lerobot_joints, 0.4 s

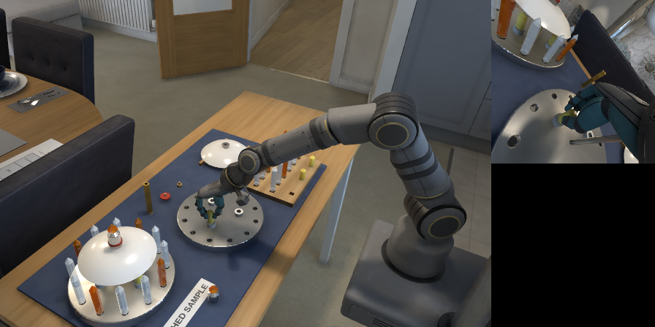R joints -30 27 -19 103 32 16 -27, 553 142 895, 0 0 -100, 96 27 0, 9, tips 13 29 104, 20 48 104, 4 52 105. Torso joints 510. Base. Camera 143 774 1607, 36 -72 -59, -88 -47 4
{"j1.pos": -30.3, "j2.pos": 27.2, "j3.pos": -19.0, "j4.pos": 102.9, "j5.pos": 31.7, "j6.pos": 15.9, "j7.pos": -27.4, "grip.pos": 11, "thumb_x.pos": 12.8, "thumb_y.pos": 28.9, "thumb_z.pos": 103.7, "index_x.pos": 19.5, "index_y.pos": 48.4, "index_z.pos": 104.3, "middle_x.pos": 4.3, "middle_y.pos": 51.7, "middle_z.pos": 104.7, "t1.pos": 509.7, "forward.pos": 0.0, "left.pos": 0.0, "turn_left.pos": 0.0}

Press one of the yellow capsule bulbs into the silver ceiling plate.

{"j1.pos": -28.7, "j2.pos": 28.5, "j3.pos": -17.1, "j4.pos": 103.2, "j5.pos": 32.8, "j6.pos": 14.5, "j7.pos": -28.8, "grip.pos": 0, "thumb_x.pos": 16.0, "thumb_y.pos": 53.6, "thumb_z.pos": 92.4, "index_x.pos": 17.3, "index_y.pos": 38.3, "index_z.pos": 100.2, "middle_x.pos": 4.2, "middle_y.pos": 38.7, "middle_z.pos": 98.6, "t1.pos": 509.0, "forward.pos": -0.1, "left.pos": -0.1, "turn_left.pos": 0.0}
